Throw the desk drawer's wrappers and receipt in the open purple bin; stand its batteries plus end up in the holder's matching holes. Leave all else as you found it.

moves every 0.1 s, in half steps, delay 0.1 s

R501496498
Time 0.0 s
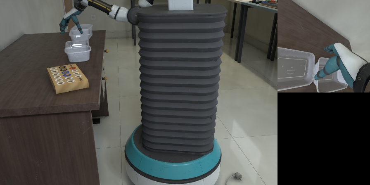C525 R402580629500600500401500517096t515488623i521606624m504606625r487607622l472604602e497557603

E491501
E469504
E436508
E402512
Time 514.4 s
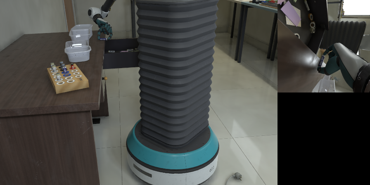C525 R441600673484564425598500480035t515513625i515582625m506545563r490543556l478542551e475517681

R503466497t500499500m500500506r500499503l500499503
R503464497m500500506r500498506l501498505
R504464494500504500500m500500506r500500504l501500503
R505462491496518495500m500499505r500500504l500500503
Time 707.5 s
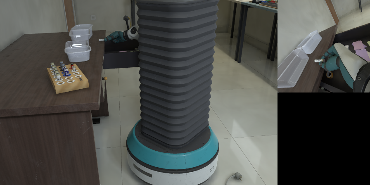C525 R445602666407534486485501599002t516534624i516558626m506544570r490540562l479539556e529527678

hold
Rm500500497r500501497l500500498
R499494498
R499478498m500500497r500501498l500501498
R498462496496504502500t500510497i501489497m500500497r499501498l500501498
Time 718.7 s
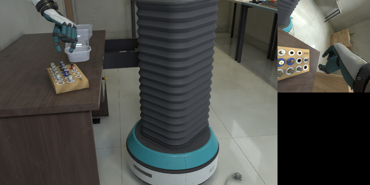C525 R432564481493594467599501483017t515524624i515569626m506543574r490541566l479539559e466516554

hold
Ri499501500
Rt515505500i500508501m500500505r500499501
Rt540525492i500537496m499511532r499500517l500499506
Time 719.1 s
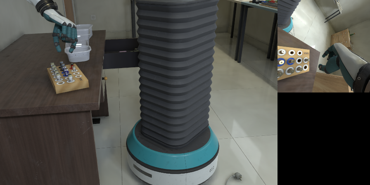C525 R432564481493594467599501483017t519525624i515571626m506543575r490540566l479539559e465516554

Rt550544477i505559484m497554551r496527548l496507529
Rt534558462i507556475m498598527r493579545l487541544
R504496500t500558456i509535477m500595492r493597513l479577521
Rt486537472i507516486r496573482l484570496
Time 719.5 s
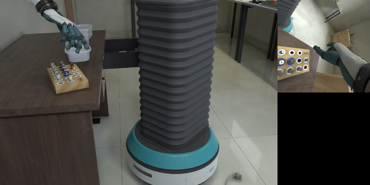C525 R432564481493594467599501483034t570587587i522636604m503636617r483612619l463580606e466516554

Rt490514490i504505496m501511492r500522488l496539483
Rt496500502i502497504m500494505r501503498l501509493
Rt496492510i503490510m500449521r502472516l502495504
Rt489486515i503478517m501404498r505422507l507457515
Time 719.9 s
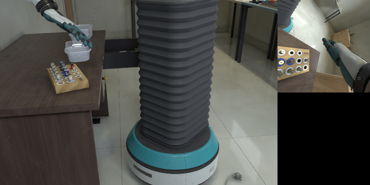C525 R432564481493594467599501483013t555597583i528634607m505615625r484619616l461613594e466516554

Rt481481514i502480514m501407456r506405466l515424492
Rt481485508i501486508m500447442r505436440l516432461
Rt486492503i500489505r502481451l515468455
Rt494497499i500492504m500499489l506495475
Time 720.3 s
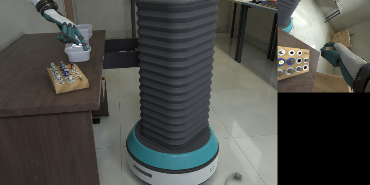C525 R432564481493594467599501483000t533580595i529613620m505539569r490537562l478536561e466516554

Rt499498501m500501494l500501491
R502496504502502499500t500498501m500501495r500500498
R497500517510512498500t500498501l500500498
R490504535522526495500t500499500l500500498
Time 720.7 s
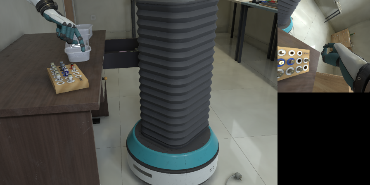C525 R431565483493595471598501479000t533578595i529610622m505540564r490537559l478537556e465517554

R481510559536546493500
R474510573544560491500
R471512586550572493500
R469512591550578495500
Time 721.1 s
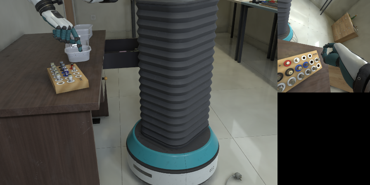C525 R426567497492600498585506447000t533578595i529610622m505540564r490537559l478537554e466524559

R469514593549582498500
R469514593546586499500
R471514592543588503500
R472512594540590506500
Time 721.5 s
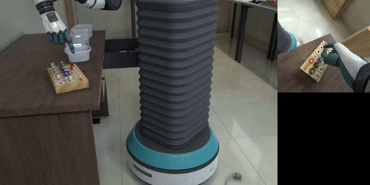C525 R420570516502595531544527414000t533578595i529610622m505540564r490537559l478537554e466533568

R473512596537592510500
R475510595534592513500
R476510594532594517500
R479510595531594519500
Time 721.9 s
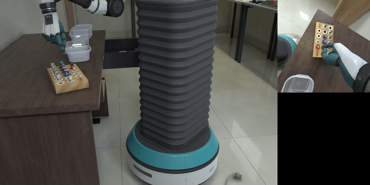C525 R415573535520587545486548414000t533578595i529610622m505540564r490537559l478537554e468542578

R482510596528594523500
R483510598525594526500
R487510598520594530500
R490508599519592533500
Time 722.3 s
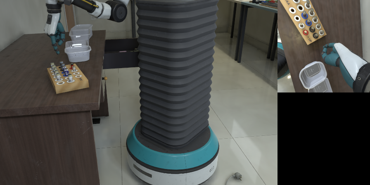C525 R412575554534584542432553450000t533578595i529610622m505540564r490537559l478537554e471549589

R495508601517592538500
R499506601516590541500
R508506601516588545500
R515506601515584548500
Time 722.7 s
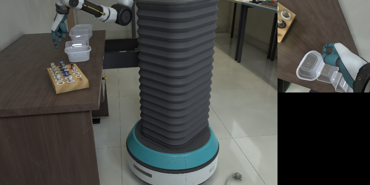C525 R411577573532590530405532506000t533578595i529610622m505540564r490537559l478537554e478555602

R524508603512582552500
R529506603511578554500
R536506604510576557500
R543508606512572560500
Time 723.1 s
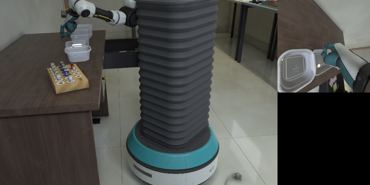C525 R415579593512596524418496557000t533578595i529610622m505540564r490537559l478537554e489559615

R549510605511566563500
R557512606511562563500
R562516608508556562500
R569522609507550560500
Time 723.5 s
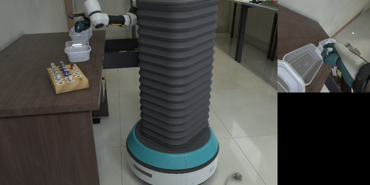C525 R426582617479592532462462584000t533578595i529610622m505540564r490537559l478537554e503560630

R576530611507544554500
R580542609505540546500
R579556607502532534500
R577566603498524525500
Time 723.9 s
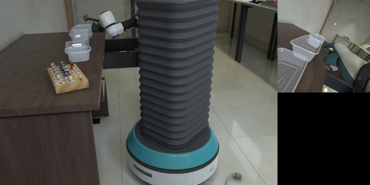C525 R439590637464584541492454588000t533578595i529610622m505540564r490537559l478537554e518555646

R575576602494516516500
R569582600489510509500
R561592602484498498500
R551594598482486489500
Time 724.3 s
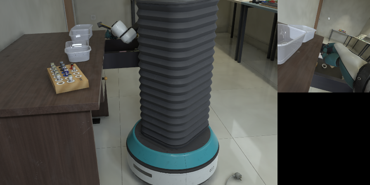C525 R452606657460584538501459591000t533578595i529610622m505540564r490537559l478537554e527545660

R536596594480466476500
R521592585481450467500
R504578573486436458500
R492562556491430456500
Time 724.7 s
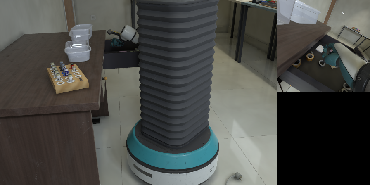C525 R457625674470594517468473591000t533578595i529610622m505540564r490537559l478537554e527532675

R487542539495432460500
R487526525499440470500
R489512514503454477500
R493506508504468485500
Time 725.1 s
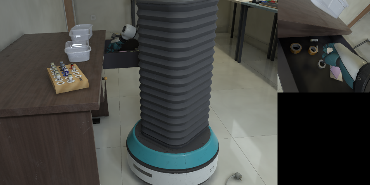C525 R455632680489599508428487568000t533578595i529610622m505540564r490537559l478537554e521524683

R496500502501484493500
R500498500
hold
R499496498500500500500
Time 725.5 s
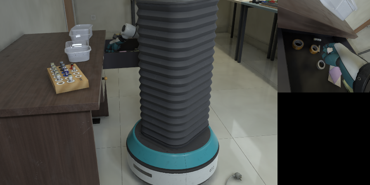C525 R455632680491599507424488564000t533578595i529610622m505540564r490537559l478537554e520523684

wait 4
R498498496
R498498495
hold
R498496496
hold
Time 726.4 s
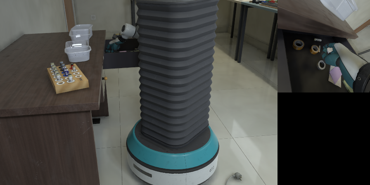C525 R454632680490599507424488564000t533578595i529610622m505540564r490537559l478537554e519523683

hold
R492510493
R483524488502498499500
R482528484
R488524488
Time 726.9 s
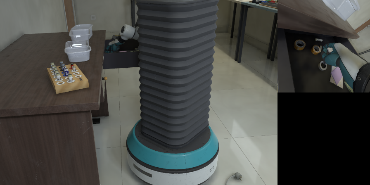C525 R452636679491599508424488564000t533578595i529610622m505540564r490537559l478537554e519528680

R495518494
R499514498
R504506505
R507502510i499500500
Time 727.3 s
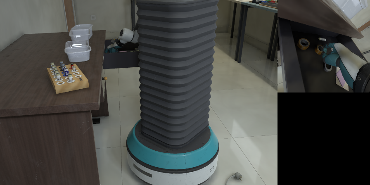C525 R451639678491599508424488563000t533578595i530611621m505540564r490537559l478537554e519531678

R509500516i499499500
R511500519i498498500
R511502519
R509502516i498497501
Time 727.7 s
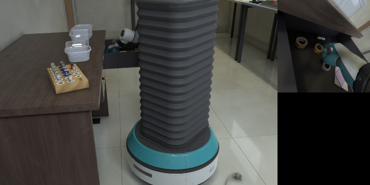C525 R453640681490599508424487563000t533578595i529613620m505540564r490537559l478537554e519530679

R506496508
R503490503
R499480498i501496502
R499472498i501496502
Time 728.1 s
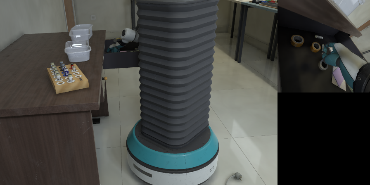C525 R454639683490599508424487563000t533578595i528611621m505540564r490537559l478537554e519528680

R502466499i501499501
R501466497i500501500
R501474497
hold
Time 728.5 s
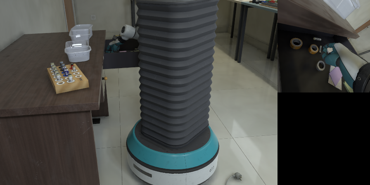C525 R454633682491599508424488563000t533578595i529609622m505540564r490537559l478537554e518523684

hold
hold
hold
R504482500503496497500
R510470502507488492500
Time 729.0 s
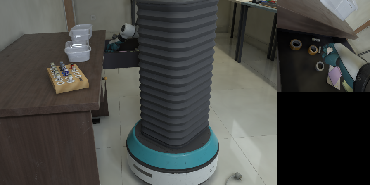C525 R455631683492599509422488562000t533578595i529610622m505540564r490537559l478537554e518522685

R519472509522468481500
R526484515538446472500
R527490516549430467500
R523488516552424465500
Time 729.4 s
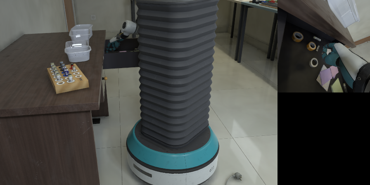C525 R459628686502596529406491533000t533578595i529610622m505540564r490537559l478537554e518517688

R514486516555422466500
R505482515559422469500
R498482514561420470500
R495480513562420472500
